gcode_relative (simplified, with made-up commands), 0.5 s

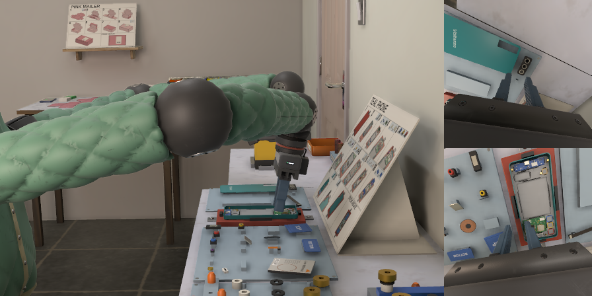R 652 329 870, -19 -3 -98, -21 98 1, 28. L 639 604 891, 2 -4 -100, 92 38 0, 28. Camera 857 -1072 1269, -23 96 -19, 97 23 -3

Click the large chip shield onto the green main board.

T1 G91 G1 X-8.2 Y-80.5 Z-0.8 A-3.7 B17.9 C0.0 S28.0
T2 G91 G1 X-0.2 Y0.5 Z-0.4
